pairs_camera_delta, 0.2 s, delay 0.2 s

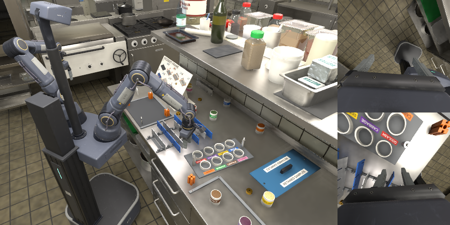R 104 176 1289, 1 81 59, -50 51 -70, 42. L -750 -250 1633, 1 81 59, 98 11 -17, 110. Base. Camera 1009, 0 -81 -59

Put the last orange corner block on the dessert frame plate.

R: position x=+0 y=+0 z=+0 | L: position x=+0 y=+0 z=+0 rotation rx=+0.1 ry=+0.0 rz=+0.0 | base forward=+18 left=+21 turn_left=-10.8
